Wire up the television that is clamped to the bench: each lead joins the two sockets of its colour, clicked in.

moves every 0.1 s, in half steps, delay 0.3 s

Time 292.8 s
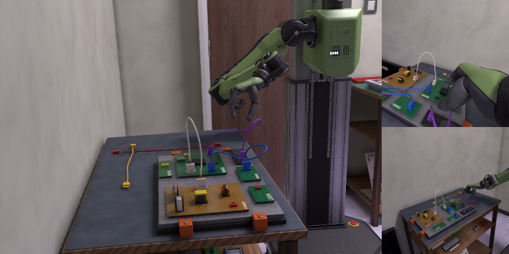C516 R536583565484587453405474485020t515523625i515572625m506543574r490540566e528579646

R482504500507502505500t500498500i500501500
R458510499517506512500
R426518499528508519500
R401524505540510523500
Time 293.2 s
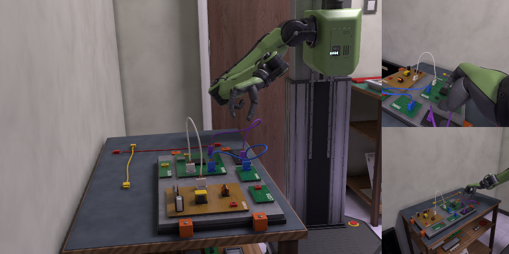C516 R536583565483587453405474485020t515522625i515572625m506543574r490540566e528579646

R386528511548512524500
R383526517548514520500
R384528525548514518500
R388528531547514513500
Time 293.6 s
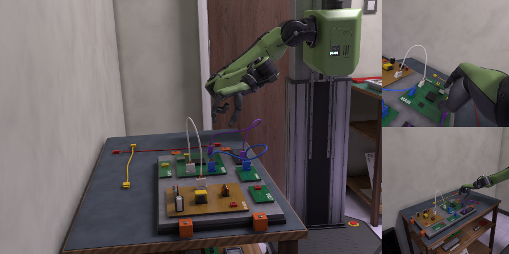C516 R519587566469592476408464484022t515521625i515573625m506543574r490540566e525574646

R389530539547516508500
R390530546546516503500
R394532550544516501500
R395532556543514497500
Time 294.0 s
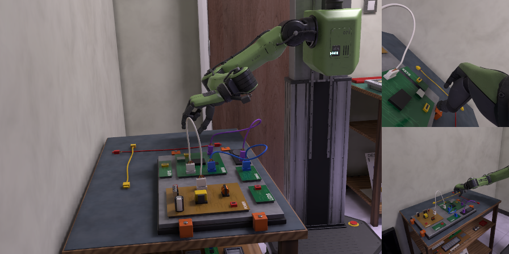C516 R492594574459590516410462480022t515521625i515573625m506543574r490540566e522568645

R398532563541514495500
R401534569539514492500
R407534574535512490500
R410532578534510488500
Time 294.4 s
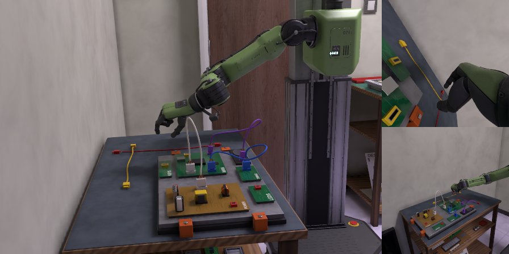C516 R470600587464581547407470480022t515521625i515573625m506543574r490540566e521566643

R414530583532508486500
R420528583528506485500
R440524570519504488500
R460516548513502493500
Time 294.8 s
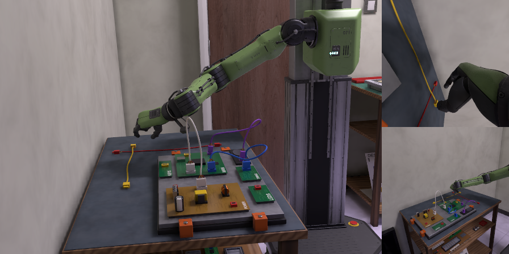C516 R454606602474570566403482481022t515521625i515573625m506543574r490540566e521565642

R481506522506500497500
hold
R500500498
hold
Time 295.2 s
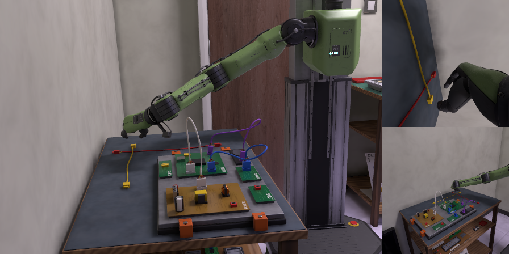C516 R443610615482563576402493483022t515521625i515573625m506543574r490540566e520564640

R500502502
R497510510498504498500
R494520517499506494500
R491532523499506492500
R491538527499504494500
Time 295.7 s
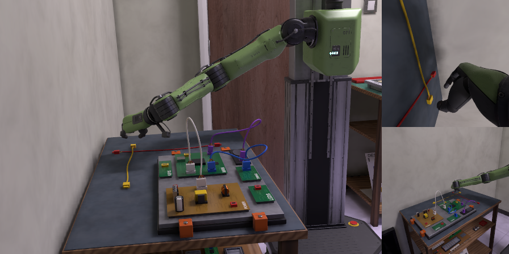C516 R443610616482562576402493483022t515521625i515573625m506543574r490540566e520564640

R491534525498504496500
R493528523500502498500
R496522518500500498500
R498518514
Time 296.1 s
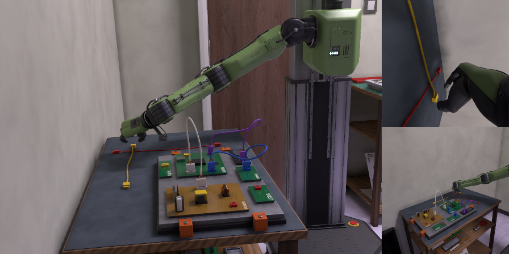C516 R441617621488564576401497487022t515521625i515573625m506543574r490540566e522566638

R499512508
R501506506
hold
R500500500
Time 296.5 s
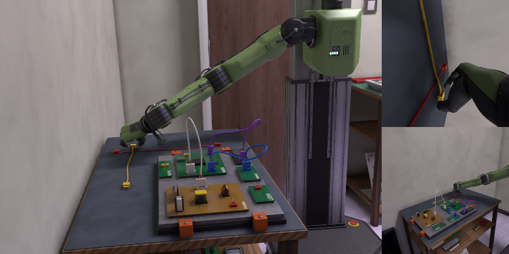C516 R440621624490564576401499488022t515521625i515573625m506543574r490540566e522567638

R500500500
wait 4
R502498498
Rt500501499
hold
hold
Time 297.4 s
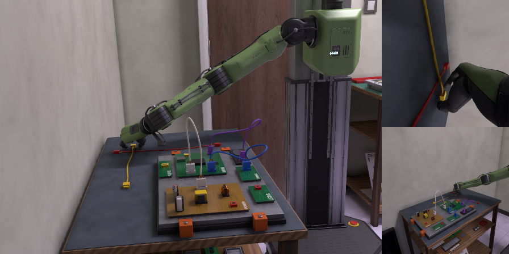C516 R440622625490564576401499488023t515521625i515573625m506543574r490540566e522567638

R500500502500500500500t500499500
Rt500503501i500496500
R500498502
Rt500504500i500495500
Rt500505500i500495500
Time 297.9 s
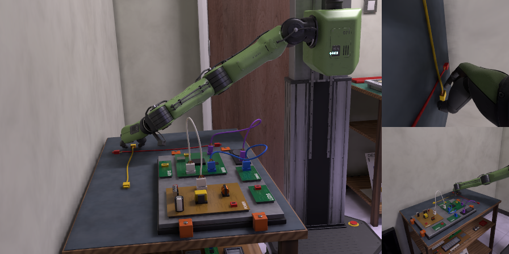C516 R440622625490564576401499488022t515521624i515573625m506543574r490540566e522567638

Rt500505500i500495500
R502498500500500500500t500504500i500495500
Rt500505500i500495500
Rt500505500i500495500
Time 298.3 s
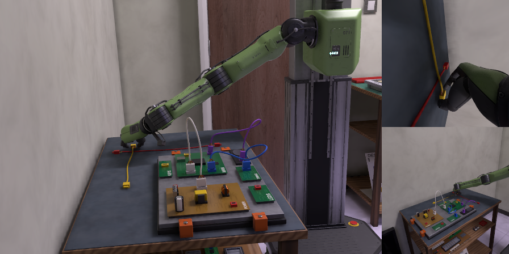C516 R440621625490564576401499488013t515527625i516566625m506543574r490540566e522567638

Rt499505500i500495500
Rt500504498i500495498
Rt501512496i502488496m500500497r500500498
Rt502519493i503481493r500500497
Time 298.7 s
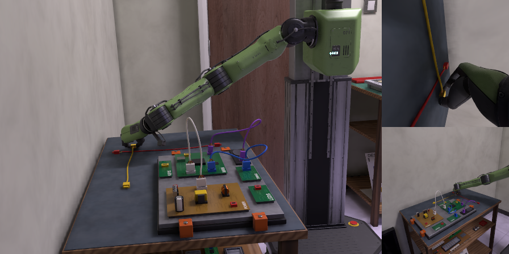C516 R441621625490564577401499488007t515531625i516562626m506543574r490540566e522567638

Rt502520493i503482493m500500497r500500497
Rt502520493i503481493m500500497r500500497
R500500500m500500497r500500497
Rm500500497
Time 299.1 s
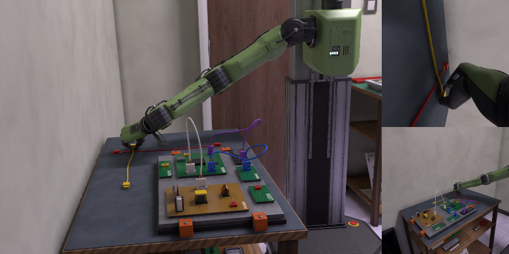C516 R441621625490564577401499488005t515532624i516560625m506544572r490540564e522567638

Rm500500497r500501497
hold
Rm500500497r500501497
hold
Rm500500497r500501498
hold
R500496500
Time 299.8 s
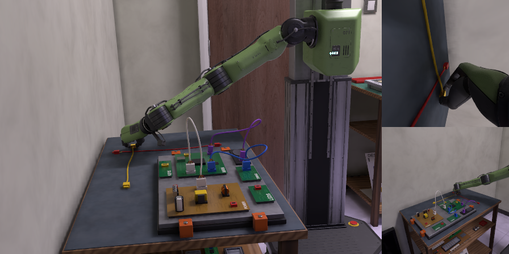C516 R440621625490564576401499488005t515532624i515560625m507544565r490542557e522567638

R500490500m500501499r500501500e500490500
R500480500e500480500
R502470502e500468502
R502460502e500460502
R502450500e500454500
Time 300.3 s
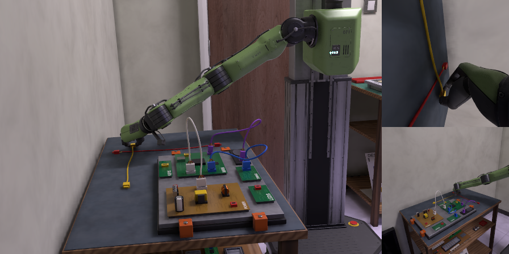C516 R440619625490564576401499488005t515532624i515560625m507545563r490543556e522565638

R502444500e498450500
R502438500e498448500
R502446500e498452500
R502450500e500452500
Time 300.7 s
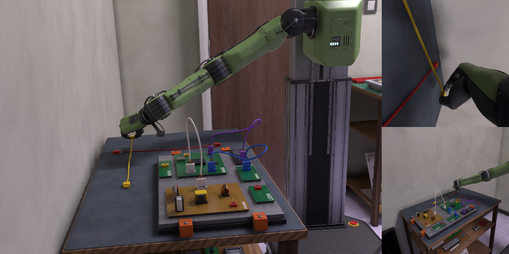C516 R440610625490563577401499488005t515532624i515560625m507545563r490543556e522555638

R502454502e500454500
R502452502e500454500
R502450502e500452500
R502450500e500452500
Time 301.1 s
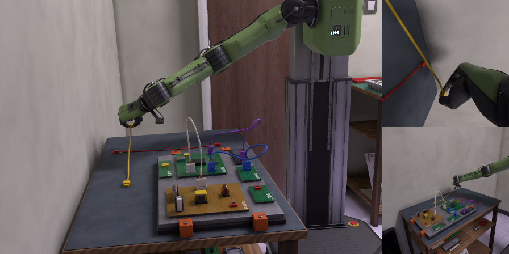C516 R440599625490563577401499488005t515532624i515560625m507545563r490543556e522545638

R502450500e500452500
R502452502e500454500
R502452502e500454500
R502452502e500454500
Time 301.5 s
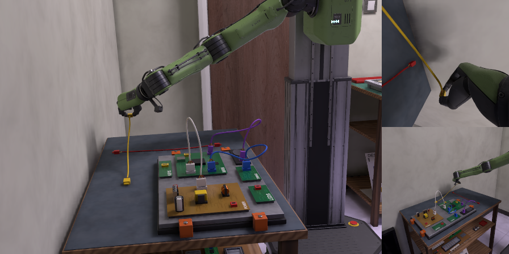C516 R440589625490563577401499488005t515532624i515560625m507545563r490543556e522535638

R502450500e500454500
R502452500e500454500
R502452502e500454500
R502450502e500454500
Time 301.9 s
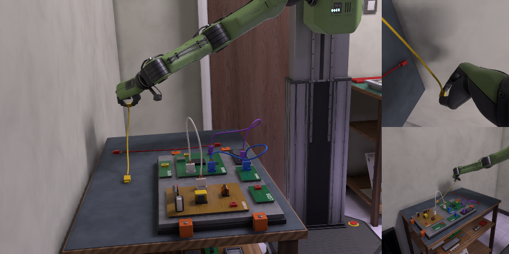C516 R440580625490563577401499488005t515532624i515560625m507545563r490543556e522528638

R502450502e500454500
R502456500e500456500
R502464500e502458500
R502476500e502472500
